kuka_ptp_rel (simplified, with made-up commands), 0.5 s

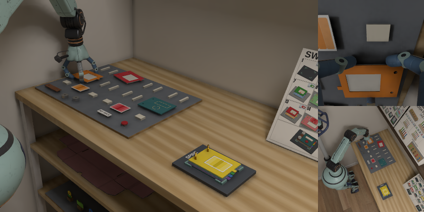R joints -32 49 81 -10 39 -24, 494 315 16, 7 0 -100, 46 89 4, 84, tips 0 -35 137, 32 17 136, -68 39 146. Torso joints 272. Base. Camera -264 -878 580, 64 62 -44, 70 -71 2

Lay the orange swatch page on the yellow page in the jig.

PTP_REL {A1 -0.05, A2 -0.71, A3 0.15, A4 0.10, A5 0.54, A6 -0.09}
GRIP(69.0)
SET_index({index_x -0.9, index_y -0.1, index_z 0.1})
SET_middle({middle_x 7.3, middle_y -3.4, middle_z 1.9})
